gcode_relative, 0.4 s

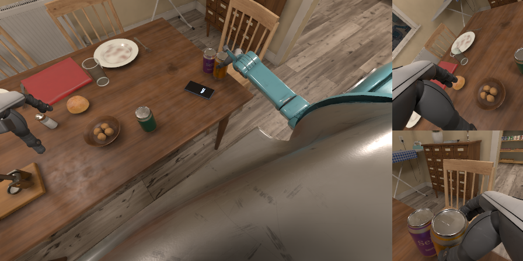R 537 -521 122, 68 19 -71, 26 -97 0, 58, tips 14 10 125, 21 84 125, 3 83 125. L 480 140 298, 0 0 -100, -94 34 0, 96, tips 15 12 123, 21 -106 124, 4 -106 125. Camera 103 -39 645, 37 -28 -88, -60 -80 0

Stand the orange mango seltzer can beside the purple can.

T1 G91 G1 X-0.7 Y0.5 Z-19.9 A0.0 B0.0 C0.0 S43.5
T2 G91 G1 X0.0 Y-0.1 Z0.0
